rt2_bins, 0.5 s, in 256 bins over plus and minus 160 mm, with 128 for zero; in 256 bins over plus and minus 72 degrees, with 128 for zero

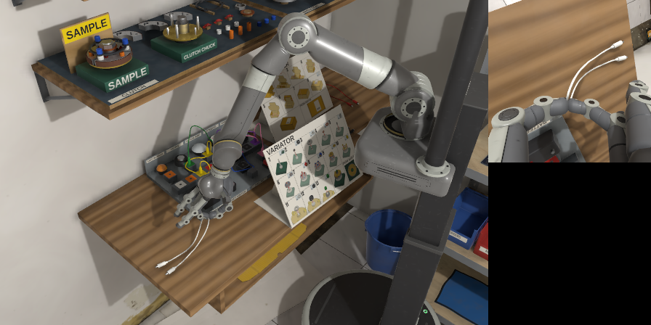R 559 369 954, 15 27 -95, 63 71 30, 0, tips 0 -13 158, 30 103 174, 0 5 161, -30 95 176. Base. Camera -122 1311 2116, 39 -68 -63, -87 -49 -1

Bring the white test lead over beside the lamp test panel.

0 112 87 90 118 136 127 255 128 128 128 128 128 128 128 128 128 128 128 128 128 128 128
